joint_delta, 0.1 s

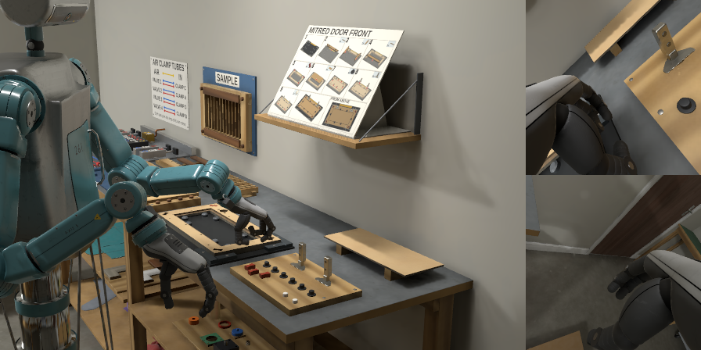R joints -5 26 13 129 16 -88 24, 383 -380 117, 0 0 -100, 94 -34 0, 55, tips 15 12 124, 21 82 125, 4 82 126. L joints 26 11 -34 90 -9 -82 61, 516 161 27, 2 -4 -100, -89 -46 0, 20, tips 17 -22 106, 17 -71 108, 6 -43 74. Torso joints 421. Base. Camera 488 -1513 656, 3 97 -25, 100 -3 0

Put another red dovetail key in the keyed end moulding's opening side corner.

R499500502501502500500501t500500500i500500500m500500500 L540412442424433434590499t500500501i500500501m500500500 B500500500
